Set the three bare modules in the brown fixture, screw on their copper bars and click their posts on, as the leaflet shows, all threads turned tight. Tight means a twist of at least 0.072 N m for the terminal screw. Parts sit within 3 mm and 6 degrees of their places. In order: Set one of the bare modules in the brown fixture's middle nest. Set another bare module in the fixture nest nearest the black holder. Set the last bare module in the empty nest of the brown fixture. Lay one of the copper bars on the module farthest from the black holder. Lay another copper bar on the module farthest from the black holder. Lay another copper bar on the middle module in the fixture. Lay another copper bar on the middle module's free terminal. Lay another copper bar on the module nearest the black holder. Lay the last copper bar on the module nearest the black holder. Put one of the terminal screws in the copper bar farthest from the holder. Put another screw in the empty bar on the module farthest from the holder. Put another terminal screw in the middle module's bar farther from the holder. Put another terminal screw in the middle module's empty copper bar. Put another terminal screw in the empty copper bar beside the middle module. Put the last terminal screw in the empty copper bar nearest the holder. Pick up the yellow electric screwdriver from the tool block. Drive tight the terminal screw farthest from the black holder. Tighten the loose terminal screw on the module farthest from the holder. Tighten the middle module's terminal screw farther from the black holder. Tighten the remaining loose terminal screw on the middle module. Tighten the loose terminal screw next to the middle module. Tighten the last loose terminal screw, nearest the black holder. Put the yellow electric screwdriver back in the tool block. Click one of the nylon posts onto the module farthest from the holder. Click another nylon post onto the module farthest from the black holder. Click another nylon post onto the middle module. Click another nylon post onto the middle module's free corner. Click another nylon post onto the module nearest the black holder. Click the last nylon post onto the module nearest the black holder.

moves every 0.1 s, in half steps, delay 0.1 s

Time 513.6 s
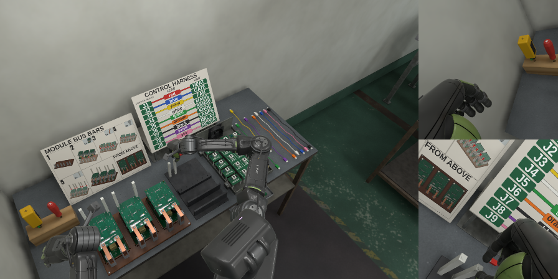C551 R476802463500600500442501582006t515531624i516561624m506543573r490540566l478539559e568752443 L407740329500600500599500487065t515494624i521413625m504413625r487413622l472410609e448715253

R501524498t500503500i500499500r499500500l501500500
R501512498t500498501i500503501
hold
hold
Rt500505500i500496500
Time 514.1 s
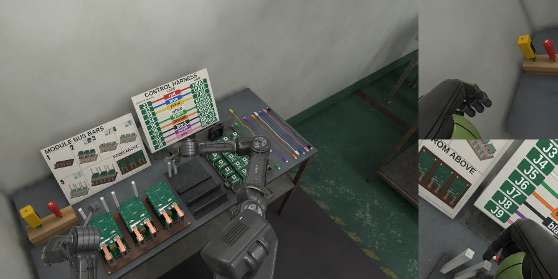C551 R476807464500600500442500582007t515531624i516563625m507544574r490540566l479539559e568752443 L407740329500600500599500487065t515494624i521413625m504413625r487413622l472410609e448715253

hold
Rt500506500
Rt500505500i500496500
Rt500502499i500498499
Rt501506498i501493498m500500499r500500499l500500499
